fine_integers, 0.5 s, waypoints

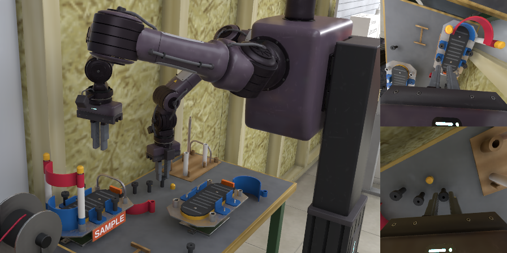R 506 -54 40, -1 0 -100, -33 -95 0, 22. L 468 295 278, 0 0 -100, 99 17 0, 13. Base. Camera -336 1147 760, 49 -80 -34, -84 -54 5
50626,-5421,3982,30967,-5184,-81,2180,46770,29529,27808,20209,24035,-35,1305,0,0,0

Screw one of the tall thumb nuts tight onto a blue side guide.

49321,-5151,12531,31329,-2623,-27,34,46765,29522,27818,20209,24034,-30,1305,0,-1,-1
